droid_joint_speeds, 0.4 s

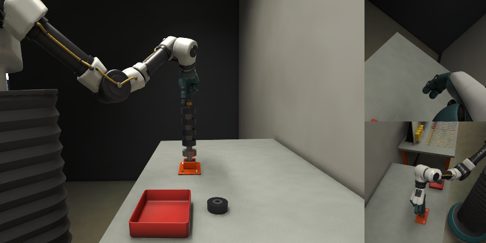R joints 42 7 82 28 -94 -31, 608 -218 285, 0 0 -100, 80 60 0, 80, tips 21 -1 125, 23 94 125, 6 94 125, -10 40 66, -22 39 59. Torso joints 462. Base. Camera -146 -886 344, 73 67 -14, 67 -74 -3

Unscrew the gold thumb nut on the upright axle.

[-0.02, 0.08, 0.02, 0.08, -0.01, -0.01, 0.15, -0.011, 0.000, 0.000, 0.000, 0.000, 0.000, 0.000, 0.000, 0.000, 0.000, 0.000, 0.000, 0.000, 0.000, 0.000, 0.000, 0.000, 0.000, 0.000]
